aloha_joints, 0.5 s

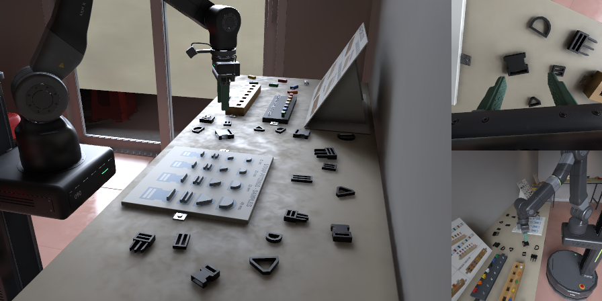R joints -44 34 90 0 57 20, 444 278 97, -1 0 -100, -40 92 0, 63. Torso joints 395. Base. Camera 737 -823 457, -23 88 -41, 97 25 0
[-0.762, 0.588, 1.565, 0.007, 0.994, 0.343, 0.58, 0.395, 0.000, 0.000, 0.000]

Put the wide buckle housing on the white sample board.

[-0.711, 0.709, 1.590, 0.001, 0.840, 0.194, 0.58, 0.395, 0.000, 0.000, 0.000]
